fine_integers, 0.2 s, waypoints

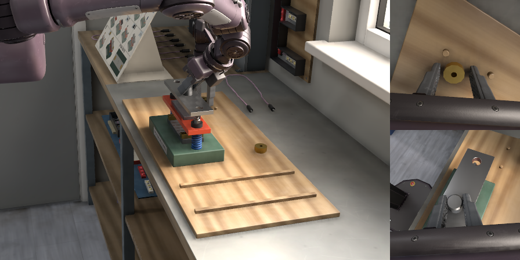R 484 51 167, -33 60 -73, 87 49 0, 24. L 615 307 24, 0 0 -100, 40 -92 0, 45. Base. Camera 60 -1318 698, 28 87 -41, 95 -30 3
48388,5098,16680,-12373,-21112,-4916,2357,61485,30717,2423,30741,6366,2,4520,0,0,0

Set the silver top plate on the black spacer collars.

48267,5052,16503,-12330,-21079,-4941,0,61395,30741,2485,30727,6354,26,4520,7,-7,0
